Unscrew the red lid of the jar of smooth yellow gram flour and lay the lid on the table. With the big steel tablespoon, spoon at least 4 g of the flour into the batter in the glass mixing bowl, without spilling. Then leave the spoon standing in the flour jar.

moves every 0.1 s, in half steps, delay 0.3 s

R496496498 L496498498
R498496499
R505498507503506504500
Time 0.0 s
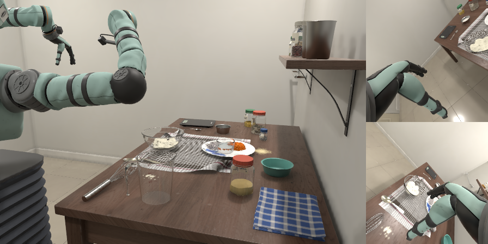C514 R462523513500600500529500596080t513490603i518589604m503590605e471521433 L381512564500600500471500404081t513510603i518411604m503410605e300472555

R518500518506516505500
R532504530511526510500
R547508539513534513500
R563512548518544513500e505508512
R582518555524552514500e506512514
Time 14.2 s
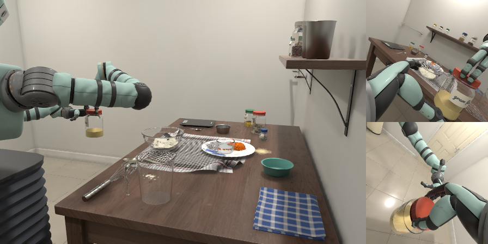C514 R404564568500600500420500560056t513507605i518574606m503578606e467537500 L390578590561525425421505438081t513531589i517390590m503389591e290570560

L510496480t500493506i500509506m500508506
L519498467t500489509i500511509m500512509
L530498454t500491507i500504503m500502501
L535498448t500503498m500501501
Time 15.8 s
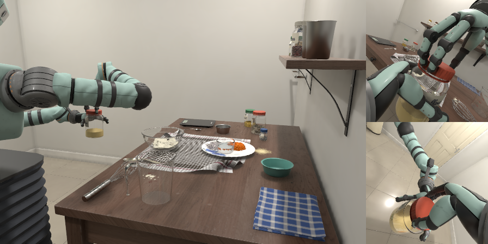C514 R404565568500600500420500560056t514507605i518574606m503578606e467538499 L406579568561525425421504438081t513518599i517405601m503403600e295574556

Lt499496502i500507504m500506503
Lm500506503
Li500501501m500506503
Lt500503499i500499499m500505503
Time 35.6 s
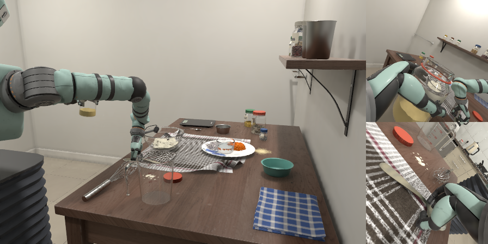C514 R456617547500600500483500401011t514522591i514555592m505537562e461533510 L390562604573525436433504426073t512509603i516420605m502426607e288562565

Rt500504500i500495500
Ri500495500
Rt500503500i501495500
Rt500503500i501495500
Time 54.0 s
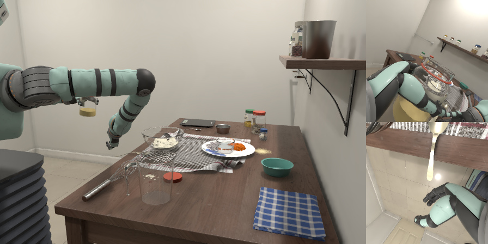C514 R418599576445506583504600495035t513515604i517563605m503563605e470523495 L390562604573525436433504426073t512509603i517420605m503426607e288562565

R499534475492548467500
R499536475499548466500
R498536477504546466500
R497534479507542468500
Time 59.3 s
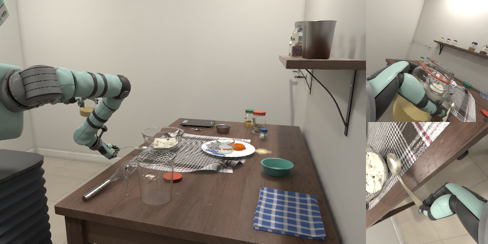C514 R426612578534515593536589472000t514535604i518543606m504541604e444533526 L390562604574534441434518428073t512509603i516421605m502426607e288563565

R471448468495466527500 L498494495526500497500
R471450465496464530500 L498494495526500497500
R471452465496464530500 L500496496526500497500
R470450467499464529500 L499496497526500497500
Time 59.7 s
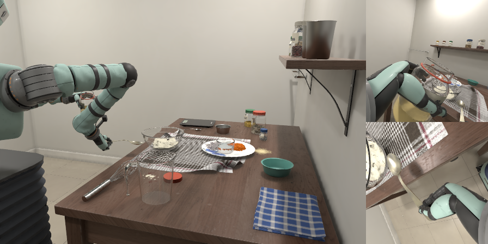C514 R419601573513523597526593475000t514535604i518543606m504541604e451521521 L390562604574544449434534433073t512509603i516421605m502426607e287565564

R470448467501462530500 L497496496524500496500
R468448466502460528500 L498496495524500496500
R468448466503460526500 L498496495524500496500
R468446466504460524500t504534477i497471482m501488492 L497496496523500498500
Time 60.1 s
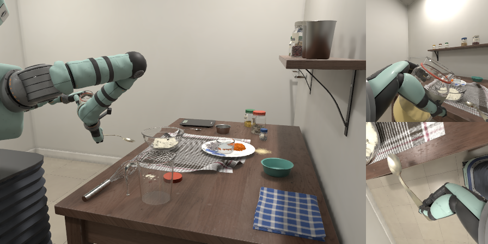C514 R412592566486524596513597478000t514535604i518543606m504541604e462511507 L390563604575550458435547440073t513509603i516421605m502426607e287567562

R467444468504460522500 L497494496523500498500
R467444468505458521500 L497494496521500497500
R466442470507458517500 L497496496519500498500t500457501i501528500
R465440471507458513500 L497498496519500498500
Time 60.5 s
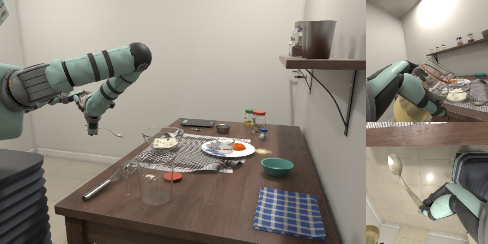C514 R403579558451515586498598481000t514535604i518543606m503541604e468504492 L390563603577556469436560451073t513509603i516421605m502426607e288569561

R467438472507456508500 L497496496521500497500
R466438474509456504500 L497496496520500496500
R466438474509458500500 L497496496517500497500
R470436476507458495500e476454495 L496496498516500499500
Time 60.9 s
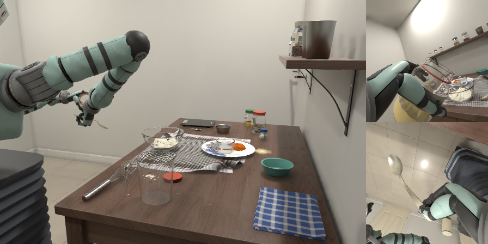C514 R396568552428505569492598484000t514535603i518543606m503541604e468495485 L390563603578559476437567460073t512509603i517421605m503426607e288571559

R471438478504460491500t503534478e478460495 L496496498516500499500
R471438478505460487500e477464497 L497496496516500499500
R473442482503464486500e480470499 L497496496514500498500
R477450484500470487500e482478504 L499496497513500497500
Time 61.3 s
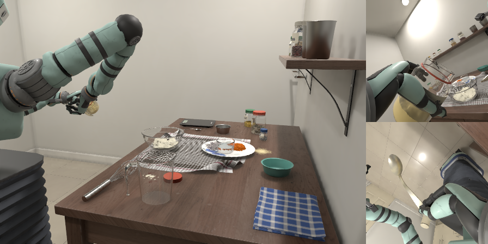C514 R388553545408503540498599488000t514535603i518543606m503541604e463484482 L390563604579560486439574471073t512509603i517421605m503426607e289573558

R483460489501476489500e487486507 L499494497512500499500
R488474492502484492500e494496508 L497496496512500499500
R492484494500490496500 L497496496509500500500
L499496497504500500500
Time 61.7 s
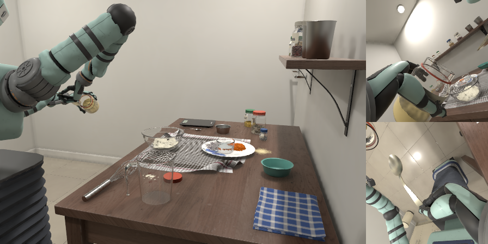C514 R382542541402512516511599490000t514535604i518543606m503541604e458476481 L390563604580560492440577479073t512509603i517421605m503426607e290574557

hold
hold
hold
hold
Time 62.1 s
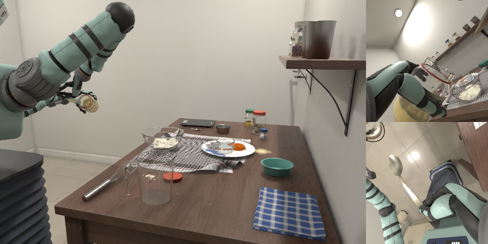C514 R381540540402515510514599491000t514535604i518543606m503541604e457475482 L390563604580560495440578483073t512509603i517421605m503426607e290575556

R504496506501498498500
R510498516502496496500e502508514
R515498528505494494500e503514521
R521498538506494492500e502518528
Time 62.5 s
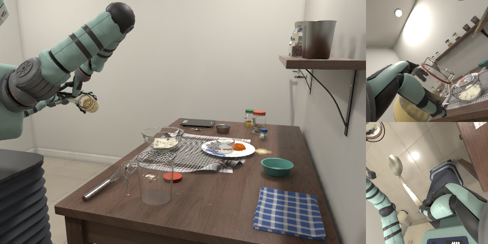C514 R381540540402515509514599491000t514535604i518543606m503541604e457475482 L390563604580560495440578483073t512509603i517421605m503426607e290575556

R520500541504494493500t502534478i497471481e499516533
R514504543501494494500e496518538
R507506544499496497500e493520546
R502508546496500500500e490518546
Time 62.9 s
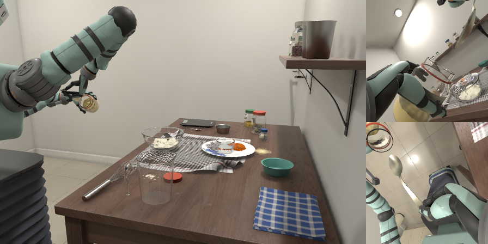C514 R385540546402519506519598494000t514535604i518543606m503541604e458478485 L390563604580560495440578482073t512509603i517421605m503426607e290575556

R498506544494502499500 L497494496
R497506541491502500500
R499506542488500501500
R498506539488500501500
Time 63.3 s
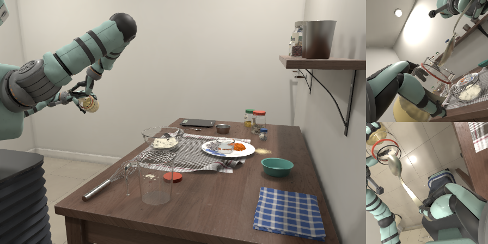C514 R387542558402522502521597492000t514535603i518543606m503541604e456481494 L390563604580560495440578482073t512509603i517421605m503426607e290575556

R498506535489502499500
R498508530489502499500
R499508529489500499500
R500508527491500500500
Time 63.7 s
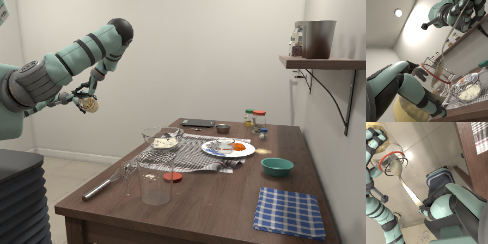C514 R387544567402521500521596483000t514535604i518543606m503541604e452484505 L390563604580560495440578482073t512509603i517421605m503426607e290575556

R499508524495502502500
R498508521497502501500
R499508520
R498508517
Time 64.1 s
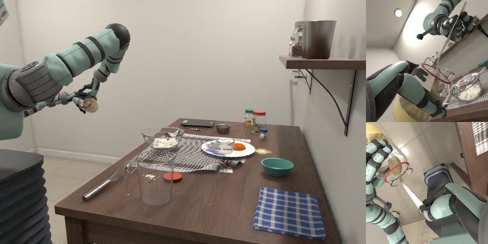C514 R388547574402521498521595476000t514535604i518543606m503541604e447488512 L390563604580560495440578482073t512509603i517421605m503426607e290575556

R499508515503500499500e486512520
R499508515504500500500e485508517
R497506510509500500500e495510511
R499506502514500498500t501534478m502488492
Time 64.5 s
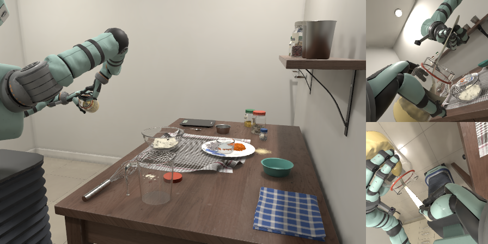C514 R388550579402521499521595475000t514535604i518543606m503541604e445491517 L390563604580560495440578482073t512509603i517421605m503426607e290575556

R499506493521502499500
R499506488525502499500
R501506485525500499500
R499506484522500500500
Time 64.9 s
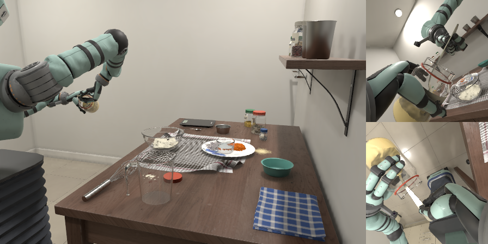C514 R388552582402522500521596483000t514535603i518543606m503541604e444492518 L390563604580560495440578482073t512509603i517421605m503426607e290575556

R499506484522500500500
R497504483521500499500
R499500479516500499500
R499498475512500499500
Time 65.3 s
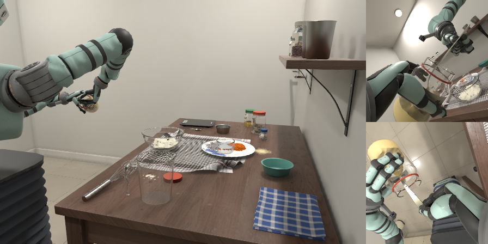C514 R388554579402521505521598500000t513535603i518543606m503541604e450491513 L390563604580560495440578483073t512509603i517421605m503426607e290575556

R497496474507500499500
R497494474504500500500
R499494479
R498496486503498499500e500494496 L499496497502500501500
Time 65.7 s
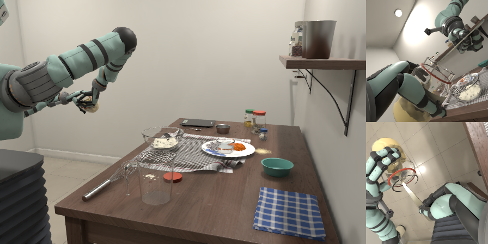C514 R388555575403521507522597511000t513535603i518543606m503541604e454491507 L390563604580560495440578483073t512509603i517421605m503426607e290575556

hold
R497496496500500500500
hold
Rt501533479i497470480
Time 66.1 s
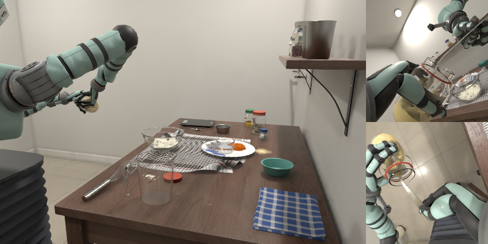C514 R388555571403521507522597513000t513535603i518543606m503541604e455489504 L390563604580560495440578483073t512509603i517421605m503426607e290575556

Lt502457501
hold
R499500497502500501500
R500504496505500503500
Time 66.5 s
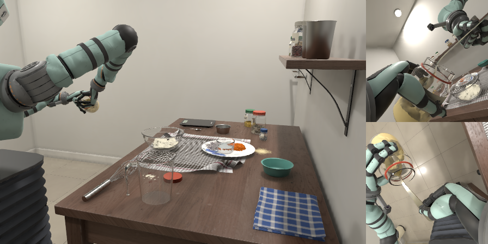C514 R387554571403521507522597513000t513535603i517543606m503541604e455489504 L390563604580560495440578483073t512509603i517421605m503426607e290575556

R498508495510500503500
R498512495510502503500
R499512493512502504500
R499512493512500504500
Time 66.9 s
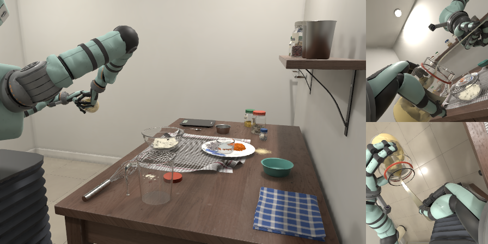C514 R388555571402520508521597516000t513535604i517543606m503541604e456490504 L390563604580560495440578483073t512509603i517421605m503426607e290575556

R498510495510500503500
R497508496508500502500
R495502497
R493500496502500501500
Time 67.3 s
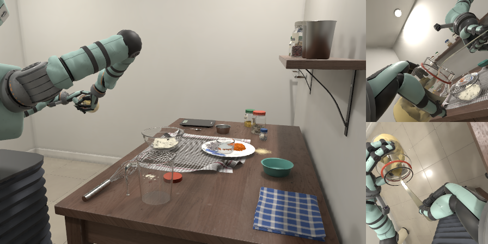C514 R388559570402517510519595523000t513535604i517543606m503541604e459494503 L390563604580560495440578483073t512509603i517421605m503426607e290575556

R497498496 L496494498
R508496497
R504496497
R490496497
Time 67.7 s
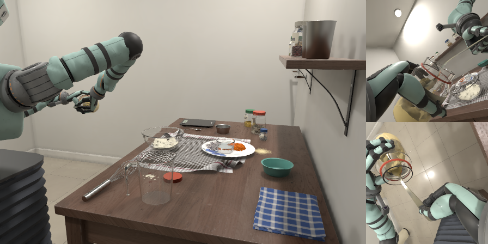C514 R387560570402515510518595526000t513535604i517543606m503541604e460495503 L390563604580560495440578483073t512509603i517421605m503426607e290575556

R492496498
R505496498
R505496498
R497496496
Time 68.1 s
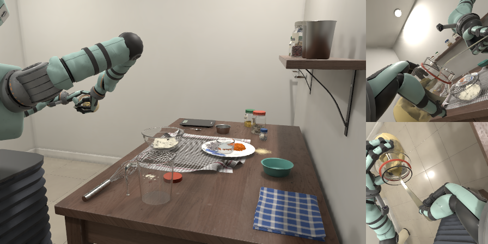C514 R387560570402515510518595526000t513535604i517543606m503541604e460495502 L390563604580560495440578483073t512509603i517421605m503426607e290575556

R495496497
hold
hold
hold
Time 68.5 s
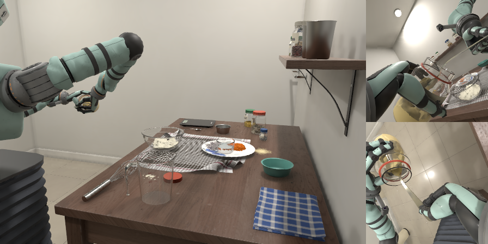C514 R388560570402515510518595526000t513535604i517543606m503541604e460496502 L390563604580560495440578483073t512509603i517421605m503426607e290575556

hold
R498496495
R499496493
R498494490500500500500
